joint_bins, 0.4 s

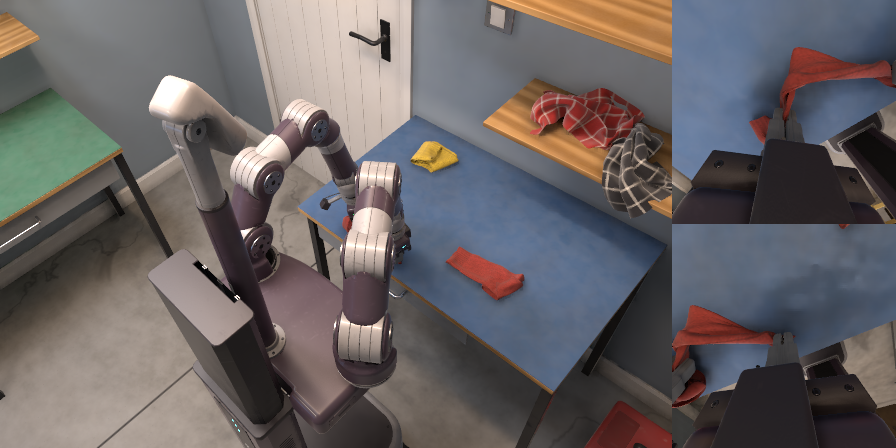R joints -35 39 28 89 -12 21 62, 413 36 783, 9 -3 -100, -27 -96 0, 2. L joints 4 30 37 97 42 10 -92, 446 191 784, 16 -11 -98, -72 -69 -4, 6. Torso joints 661. Base. Camera -297 -602 2066, 40 51 -76, 71 -70 -9

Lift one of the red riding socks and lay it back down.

128 127 129 129 127 127 129 2 128 126 130 128 130 128 127 11 128 106 128 128
